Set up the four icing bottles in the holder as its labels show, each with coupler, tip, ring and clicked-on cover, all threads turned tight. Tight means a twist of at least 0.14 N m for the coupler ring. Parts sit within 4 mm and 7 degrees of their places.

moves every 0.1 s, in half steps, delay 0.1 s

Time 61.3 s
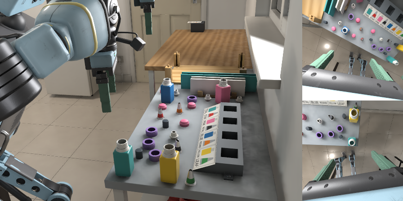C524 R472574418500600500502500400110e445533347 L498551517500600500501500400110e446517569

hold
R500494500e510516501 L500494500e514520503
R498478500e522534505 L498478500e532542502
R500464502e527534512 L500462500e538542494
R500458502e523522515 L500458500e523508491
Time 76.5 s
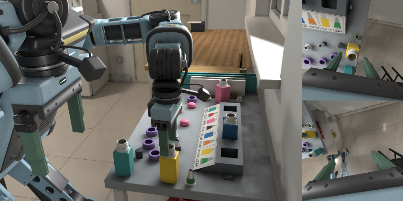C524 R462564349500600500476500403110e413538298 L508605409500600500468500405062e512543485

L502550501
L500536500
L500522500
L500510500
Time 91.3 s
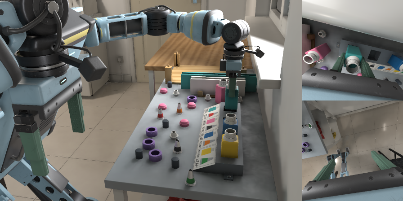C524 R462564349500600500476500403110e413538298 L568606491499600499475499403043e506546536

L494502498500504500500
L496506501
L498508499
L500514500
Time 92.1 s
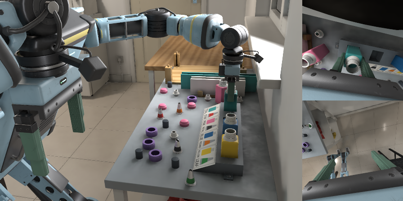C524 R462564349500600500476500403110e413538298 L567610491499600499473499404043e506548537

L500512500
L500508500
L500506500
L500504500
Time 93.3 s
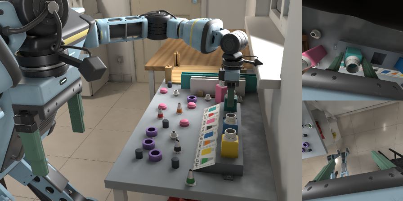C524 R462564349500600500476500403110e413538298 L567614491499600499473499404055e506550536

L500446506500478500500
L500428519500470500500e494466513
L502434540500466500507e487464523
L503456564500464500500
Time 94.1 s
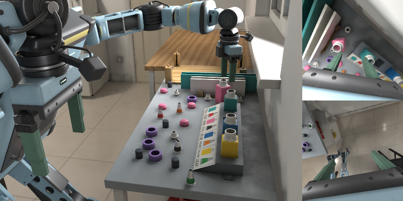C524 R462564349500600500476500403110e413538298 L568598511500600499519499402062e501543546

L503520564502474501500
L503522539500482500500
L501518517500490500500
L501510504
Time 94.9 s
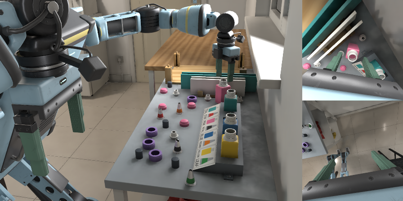C524 R462564349500600500476500403110e413538298 L569603523499600499538499407062e498546552

L493504496
L495522496e497500503
L498544499
L500552500
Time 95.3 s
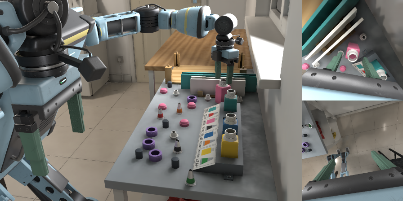C524 R462564349500600500476500403110e413538298 L568606523499600499538499407062e497546552

L500550500
L500536500
L500522500
hold
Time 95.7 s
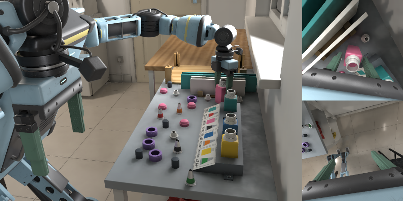C524 R462564349500600500476500403110e413538298 L568615523499600499538500407062e498550552

L500502500
hold
hold
L500500500500500500477
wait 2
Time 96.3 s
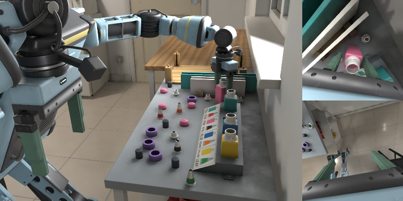C524 R462564349500600500476500403110e413538298 L568616523499600499538499407056e498550551

hold
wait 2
L500488500500502500494
L501464498500506500500
L499434491500514500500
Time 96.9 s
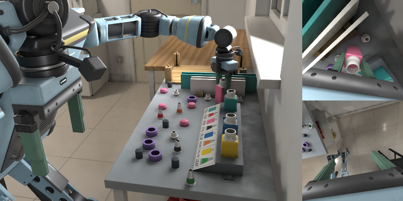C524 R462564349500600500476500403110e413538298 L568615523499600499537500407043e498550552

L497410482500518500500e501464498
L495406467500520500500e502458492
L495412448500522500500
L492428431500522500500
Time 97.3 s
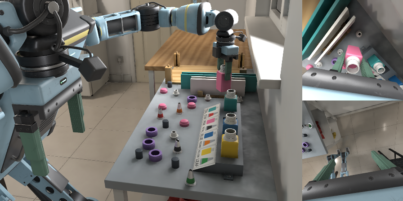C524 R462564349500600500476500403110e413539298 L567598519500600499525499403043e498543551

L490442415500522500500
L489458407500522500500
L489470400500522500500e525482451
L487486398500522500500e524484449
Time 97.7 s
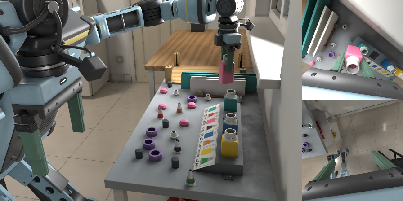C524 R462564349500600500476500403110e413539298 L565585501500600499509499400043e502538544

L487498398498522499500e525492447
L487520404500522500500e522504448
L489542413500522500500e520514450
L491564433500520500500
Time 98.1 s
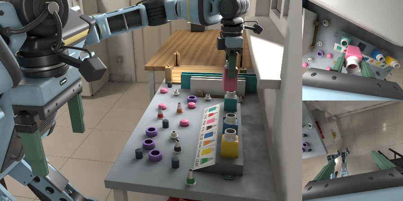C524 R462564349500600500476500403110e413538298 L563585479499600500492499400043e507536532

L494580456498520499500
L497574476498516499500
L499554491500512500500
L499528498
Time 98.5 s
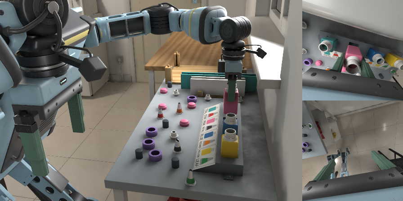C524 R463564349500600500476500403110e413539298 L561601468499600499477499403043e510544526

L500510500500502500500
L500500500
hold
hold
L500504500
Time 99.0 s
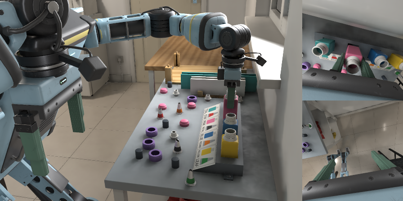C524 R462564349500600500476500403110e413538298 L561605468499600499474499403043e510546525

L500510500
L500516500
L500520500
L500522500
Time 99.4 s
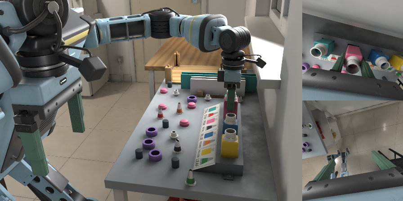C524 R462564349500600500476500403110e413538298 L561607468499600499475499403043e511547525

L498524499
L498520499e501502498
L499516502
L499512502
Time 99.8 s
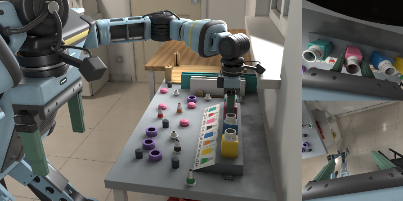C524 R462564349500600500476500403110e413538298 L561612468500600499474499403043e511549525

L498510499
L498504499
hold
hold
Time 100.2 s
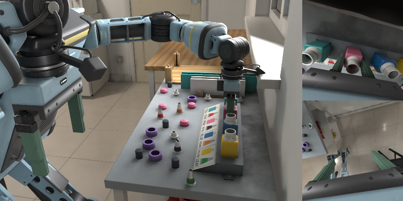C524 R462564349500600500476500403110e413538298 L561614468500600499474499403043e511549525

L498500499500500500512
hold
hold
hold
L502486501500494500500
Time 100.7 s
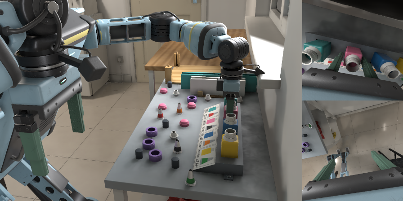C524 R462564349500600500476500403110e413538298 L561614468500600499474499403055e511549525

L501460502500482500500
L500432506500468500500
L497414516499456502500
L495414538499450502500e489456528
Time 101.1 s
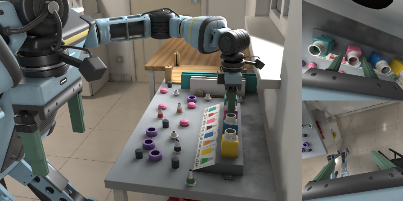C524 R462564349500600500476500403110e413538298 L561606469500600499488499401055e510546526

L494432567502448501500
L492462588502448501500
L489494597499448502500
L488520601499448502500
